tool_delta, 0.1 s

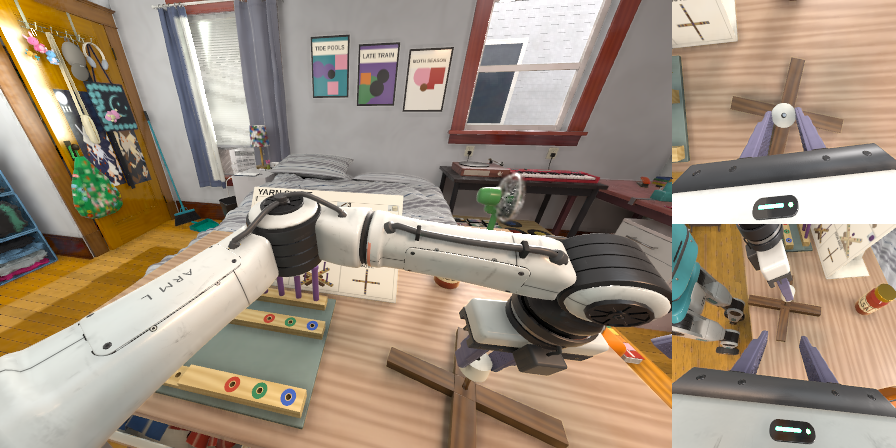R 408 262 156, -51 82 27, 47 0 89, 59. L 240 370 240, 4 94 33, 99 0 -13, 41. Base. Camera 476, 0 43 90, 100 0 0

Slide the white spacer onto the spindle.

R500500500 L499500504500500500492
